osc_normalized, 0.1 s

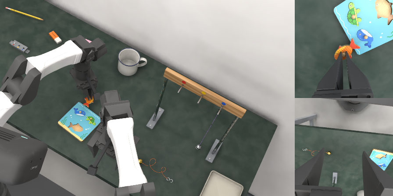R 260 -87 1022, 0 -2 -100, 0 100 -2, 75. L 502 128 857, -3 -8 -100, -85 52 -1, 7. Camera -175 -299 2251, 49 15 -86, 49 -86 13

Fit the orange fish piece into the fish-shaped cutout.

[0.000, 0.000, 0.000, 0.000, 0.000, 0.000, -1.00, -0.091, -0.012, 0.019, -0.028, 0.024, -0.297, 0.84]
